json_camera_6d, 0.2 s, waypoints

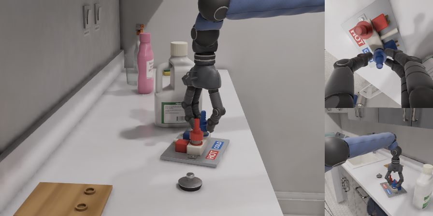R 122 44 1190, 1 96 29, -64 -22 74, 31, tips 0 -28 177, 15 25 178, -15 27 178. Base. Camera 469, 0 -96 -29
{"arm": {"position": [0.122, 0.044, 1.190], "rotation": [-0.771, 0.191, -0.608, -0.637, -0.216, 0.740], "gripper": 0.031, "thumb": [0.000, -0.028, 0.177], "index": [0.015, 0.025, 0.178], "middle": [-0.015, 0.027, 0.178]}, "base": [0.000, 0.000, 0.000]}

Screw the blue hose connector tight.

{"arm": {"position": [0.122, 0.043, 1.191], "rotation": [-0.618, 0.234, -0.750, -0.786, -0.171, 0.594], "gripper": 0.038, "thumb": [0.000, -0.032, 0.177], "index": [0.015, 0.030, 0.178], "middle": [-0.015, 0.031, 0.178]}, "base": [0.000, 0.000, 0.000]}
